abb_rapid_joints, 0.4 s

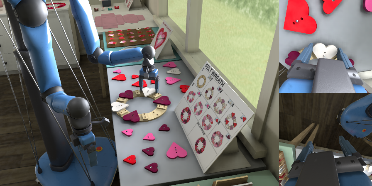R joints 43 -7 120 0 -114 92, 301 -419 67, 0 0 -100, -72 70 0, 90. L joints -8 2 103 0 -105 88, 445 166 26, 0 0 -100, 98 -17 0, 82. Torso joints 648. Base. Camera 670 -1087 795, -19 83 -53, 98 19 -4
T_ROB_R: MoveAbsJ [42.6,-6.6,120.2,-0.1,-113.7,91.7], vmax, fine, tool0;
T_ROB_R: g_MoveTo 90.4;
T_ROB_L: MoveAbsJ [-7.7,2.4,103.0,0.0,-105.2,87.7], vmax, fine, tool0;
T_ROB_L: g_MoveTo 82.1;
Set_torso [647.6];
Set_base [0.0,0.0,0.0];

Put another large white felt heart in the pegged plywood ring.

T_ROB_L: MoveAbsJ [-7.7,2.3,102.2,0.0,-104.4,87.8], vmax, fine, tool0;
T_ROB_L: g_MoveTo 90.1;
